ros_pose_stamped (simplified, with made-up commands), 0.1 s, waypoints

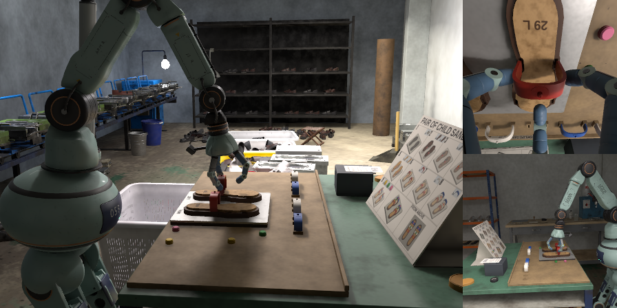R 417 62 932, 16 4 -99, 46 88 11, 56, tips 0 -39 141, 32 20 140, -27 16 138. Base. Camera 593 -1249 1299, -12 97 -21, 99 12 -1
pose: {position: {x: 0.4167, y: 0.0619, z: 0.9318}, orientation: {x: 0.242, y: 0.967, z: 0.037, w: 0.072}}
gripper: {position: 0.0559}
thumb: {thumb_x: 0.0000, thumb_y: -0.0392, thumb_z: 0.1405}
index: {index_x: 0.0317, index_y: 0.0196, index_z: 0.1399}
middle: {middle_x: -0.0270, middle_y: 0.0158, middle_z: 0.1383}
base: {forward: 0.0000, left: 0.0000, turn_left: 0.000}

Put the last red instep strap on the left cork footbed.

pose: {position: {x: 0.4159, y: 0.0614, z: 0.9288}, orientation: {x: 0.244, y: 0.966, z: 0.034, w: 0.077}}
gripper: {position: 0.0404}
thumb: {thumb_x: 0.0000, thumb_y: -0.0340, thumb_z: 0.1392}
index: {index_x: 0.0276, index_y: 0.0133, index_z: 0.1384}
middle: {middle_x: -0.0271, middle_y: 0.0159, middle_z: 0.1382}
base: {forward: -0.0001, left: -0.0005, turn_left: 0.000}
